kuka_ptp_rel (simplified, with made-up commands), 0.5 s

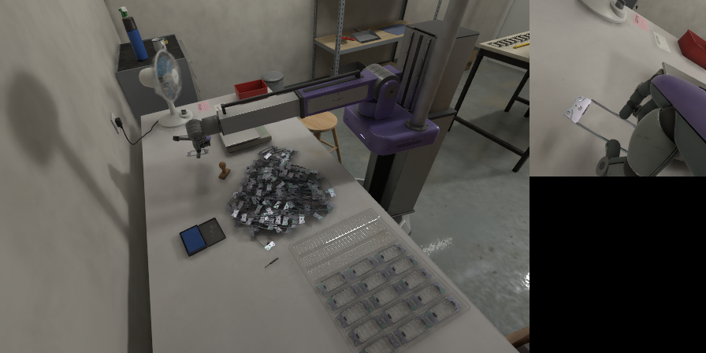R joints 0 87 303 -38 -87 104, 855 -122 58, 13 -2 -99, -17 -99 0, 12, tips 17 24 105, 17 70 105, 7 33 70, -8 28 65, -17 31 57. Torso joints 554. Base. Camera 736 954 819, -12 -73 -68, -97 24 -9

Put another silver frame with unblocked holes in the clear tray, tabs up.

PTP_REL {A1 -3.68, A2 1.37, A3 -20.0, A4 3.13, A5 2.17, A6 -9.80}
GRIP(0.0)
SET_thumb({thumb_x 1.0, thumb_y 2.7, thumb_z -0.9})
SET_index({index_x 0.9, index_y -2.0, index_z -0.5})
SET_ring({ring_x -0.8, ring_y 1.0, ring_z -1.1})
